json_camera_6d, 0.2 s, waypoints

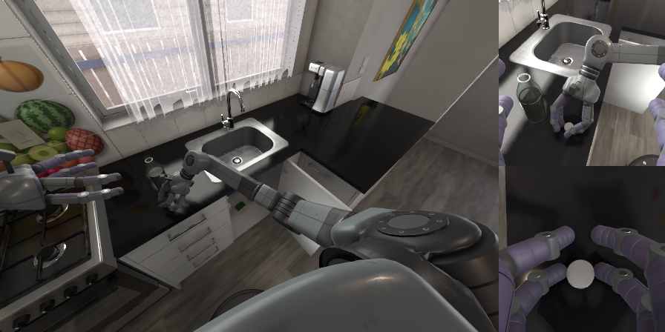R -384 169 769, -63 72 29, -45 -65 62, 16, tips 22 -16 176, 22 19 176, -22 22 176, -22 -26 176. L -419 14 470, 56 -26 79, 81 39 -44, 151, tips 22 88 176, 22 -88 176, -22 -88 176, -22 88 176. Camera 1606, 0 -69 -72
{"right": {"position": [-0.384, 0.169, 0.769], "rotation": [-0.634, -0.256, -0.730, -0.450, -0.646, 0.617], "gripper": 0.016, "thumb": [0.022, -0.016, 0.176], "index": [0.022, 0.019, 0.176], "middle": [-0.022, 0.022, 0.176], "ring": [-0.022, -0.026, 0.176]}, "left": {"position": [-0.419, 0.014, 0.470], "rotation": [0.193, -0.883, -0.428, 0.807, 0.391, -0.442], "gripper": 0.151, "thumb": [0.022, 0.088, 0.176], "index": [0.022, -0.088, 0.176], "middle": [-0.022, -0.088, 0.176], "ring": [-0.022, 0.088, 0.176]}}

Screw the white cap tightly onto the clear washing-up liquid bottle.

{"right": {"position": [-0.384, 0.170, 0.772], "rotation": [-0.633, -0.254, -0.731, -0.449, -0.649, 0.615], "gripper": 0.009, "thumb": [0.022, -0.012, 0.176], "index": [0.022, 0.015, 0.176], "middle": [-0.022, 0.022, 0.175], "ring": [-0.022, -0.025, 0.176]}, "left": {"position": [-0.419, 0.014, 0.471], "rotation": [0.193, -0.883, -0.428, 0.807, 0.391, -0.442], "gripper": 0.151, "thumb": [0.022, 0.088, 0.176], "index": [0.022, -0.088, 0.176], "middle": [-0.022, -0.088, 0.176], "ring": [-0.022, 0.088, 0.176]}}
